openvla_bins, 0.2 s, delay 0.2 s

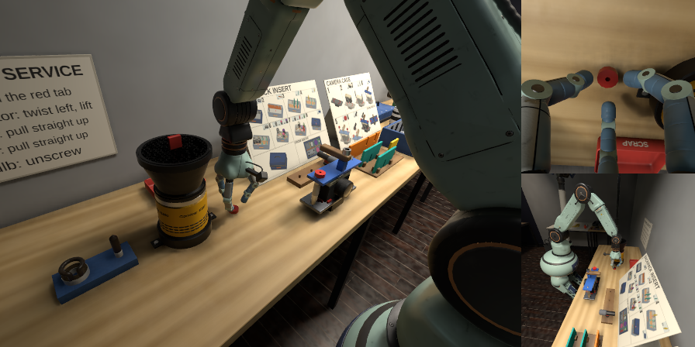R -72 70 656, -7 85 53, -94 12 -31, 38, tips 0 -27 147, 24 14 147, -23 14 146. Base. Camera 1278, 7 -84 -53

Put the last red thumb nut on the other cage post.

127 135 132 128 128 128 68 128 128 128 128 128 128 128 128 128 128 128 128
